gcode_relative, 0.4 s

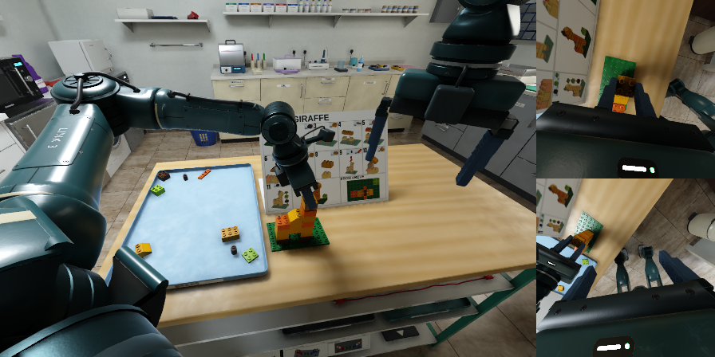R 443 6 316, 0 0 -100, 0 -100 0, 110. L 469 166 149, 26 -28 -92, -75 -66 -1, 31. Base. Camera 102 47 482, 68 43 -59, 54 -84 0

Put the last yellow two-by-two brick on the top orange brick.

T2 G91 G1 X0.3 Y-0.4 Z-6.5 A0.3 B0.1 C0.0 S0.3
